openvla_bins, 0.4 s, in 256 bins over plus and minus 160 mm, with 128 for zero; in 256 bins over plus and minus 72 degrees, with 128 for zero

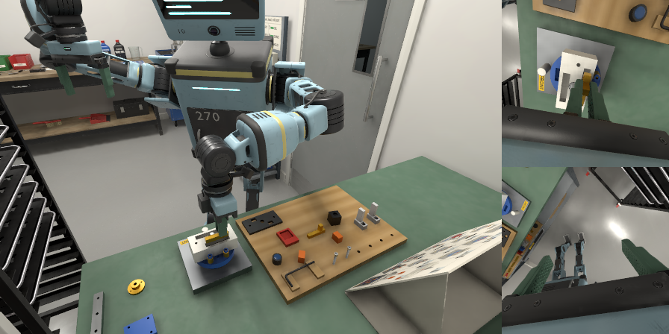R -427 -201 692, 0 85 53, -98 -10 17, 110. L -74 154 649, 0 85 52, 44 47 -77, 10. Base. Camera 603, 0 -85 -53

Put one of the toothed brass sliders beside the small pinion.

128 128 128 128 128 128 255 128 133 131 128 128 128 0 128 128 128
